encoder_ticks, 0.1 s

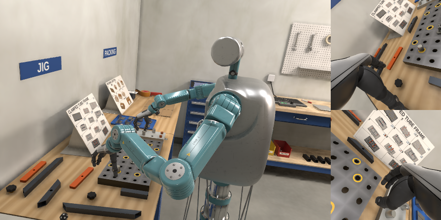R joints 61 54 -78 87 52 -42 34, 552 -308 107, 1 0 -100, 98 18 1, 34, tips 15 22 124, 24 71 125, 6 71 125. L joints 24 56 -26 113 51 -65 16, 462 301 168, 0 0 -100, -94 34 0, 96, tips 15 12 123, 21 -106 124, 4 -106 125. Torso joints 430. Base. Camera 11 1108 733, 25 -92 -30, -95 -29 10
2746,2657,1160,3034,2634,1568,2440,34,15,22,124,24,71,125,6,71,125,2321,2689,1750,3335,2629,1311,2225,96,15,12,123,21,-106,124,4,-106,125,430,0,0,2048

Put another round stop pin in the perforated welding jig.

2768,2688,1128,2948,2762,1639,2299,33,16,22,124,24,71,125,6,71,125,2321,2689,1750,3335,2629,1311,2225,96,15,12,123,21,-106,124,4,-106,125,430,0,0,2048
